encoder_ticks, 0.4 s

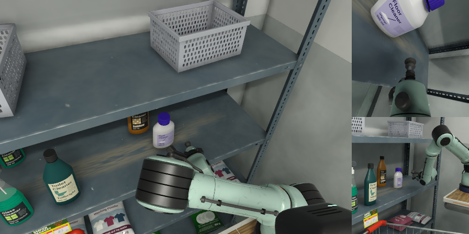R joints -75 59 -42 137 48 -43 132, 706 31 1004, 89 -29 -36, 28 -30 91, 40. Camera 118 427 1810, 63 -36 -69, -45 -89 5
1197,2718,1575,3605,2594,1562,3547,40

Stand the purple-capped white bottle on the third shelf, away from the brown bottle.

1177,2810,1596,3592,2611,1365,3598,40
